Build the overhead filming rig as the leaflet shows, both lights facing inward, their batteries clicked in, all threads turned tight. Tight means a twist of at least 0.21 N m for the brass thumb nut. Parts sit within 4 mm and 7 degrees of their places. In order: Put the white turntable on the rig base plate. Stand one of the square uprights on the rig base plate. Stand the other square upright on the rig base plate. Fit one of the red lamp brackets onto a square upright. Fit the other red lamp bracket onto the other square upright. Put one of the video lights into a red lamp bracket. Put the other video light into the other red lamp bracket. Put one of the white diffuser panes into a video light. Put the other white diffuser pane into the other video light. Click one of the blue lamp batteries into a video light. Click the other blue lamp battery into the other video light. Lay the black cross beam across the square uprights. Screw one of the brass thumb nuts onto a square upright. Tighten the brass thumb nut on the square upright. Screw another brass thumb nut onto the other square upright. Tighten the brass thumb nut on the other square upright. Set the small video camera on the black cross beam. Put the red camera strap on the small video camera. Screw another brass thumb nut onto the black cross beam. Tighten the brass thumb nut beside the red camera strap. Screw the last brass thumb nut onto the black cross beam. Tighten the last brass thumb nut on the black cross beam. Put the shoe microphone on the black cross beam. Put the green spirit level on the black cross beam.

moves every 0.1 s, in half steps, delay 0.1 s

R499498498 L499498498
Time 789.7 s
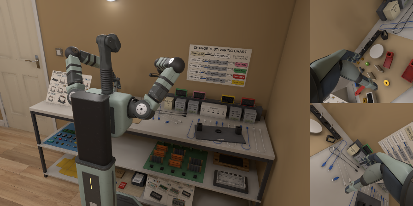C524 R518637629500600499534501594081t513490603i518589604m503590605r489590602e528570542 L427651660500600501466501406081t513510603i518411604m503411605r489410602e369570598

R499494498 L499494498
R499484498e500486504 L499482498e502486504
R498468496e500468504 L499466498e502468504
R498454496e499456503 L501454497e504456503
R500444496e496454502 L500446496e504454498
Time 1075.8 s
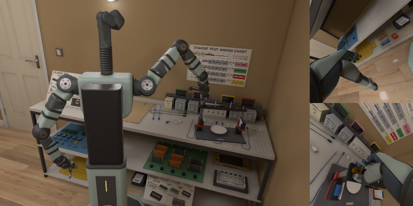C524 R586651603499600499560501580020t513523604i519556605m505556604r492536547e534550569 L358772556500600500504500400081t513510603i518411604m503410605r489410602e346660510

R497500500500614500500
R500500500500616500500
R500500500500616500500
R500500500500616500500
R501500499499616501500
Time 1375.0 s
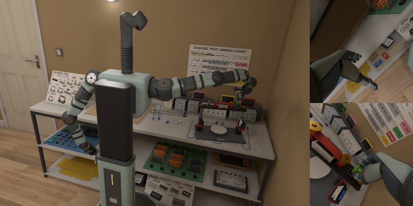C524 R645645596495600498512503599017t512525603i520554605m506555605r492537546e585587542 L397772592500600500468500405081t513510603i518411604m503410605r489410602e370660552

hold
Rt503517495
hold
hold
R497504497502502494500
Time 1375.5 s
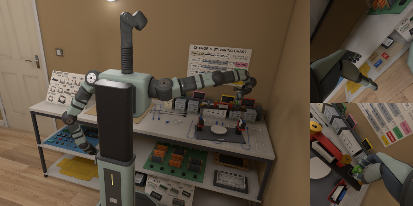C524 R645645596495600498512503599017t513525604i520554605m506554605r492537546e585587542 L397772592500600500468500405081t513510603i518411604m503410605r489410602e370660552

R496510498504506491500
R494512498503506493500
R494512500
R496514500501500498500
R498516499
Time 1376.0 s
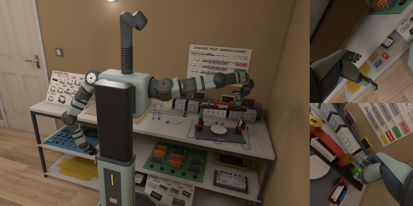C524 R645648596500600500515500599017t514525604i520554605m506554605r492537546e586587536 L397772592500600500468500405081t513510603i518411604m503410605r489410602e370660552

hold
hold
R497500497
hold
hold
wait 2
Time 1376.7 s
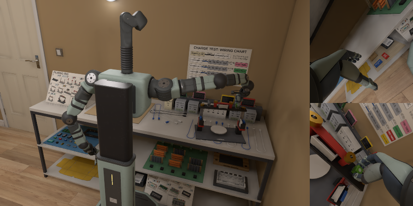C524 R645650596500600500515500599017t513525604i520554605m506554605r492537546e586588535 L397772592500600500468500405081t513510603i518411604m503410605r489410602e370660552

hold
Rt501509497i499496499m499496498
Rt500499500i500499500m500499500
Ri500501500m500501500
hold
Rt501500500i500501500m500501500
Rt500499500i500501500m500501500
Rt500495500i500505500m500505500
Rt499494500i500506500m500507500r500499504
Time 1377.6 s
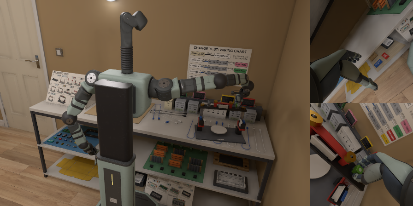C524 R645650596500600500515500599021t514523604i520557605m506557605r492537546e586588535 L397772592500600500468500405081t513510603i518411604m503410605r489410602e370660552

Rt499496500i500504500m500504500
Rr500499504
Rr500499504
Rr500499504
Rr500499504
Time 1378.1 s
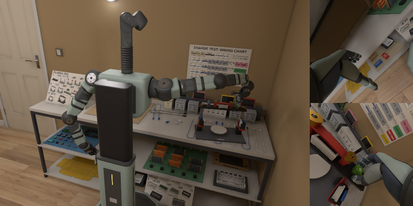C524 R645650596500600500515500599032t513518604i520562605m506562605r492535552e586588535 L397772592500600500468500405081t513510603i518411604m503410605r489410602e370660552

hold
hold
R496480498t500496500i500504500m499504500
R497460497t500492500i500507500m499507500
R495448485500508500500t500491500i499508500m500508500
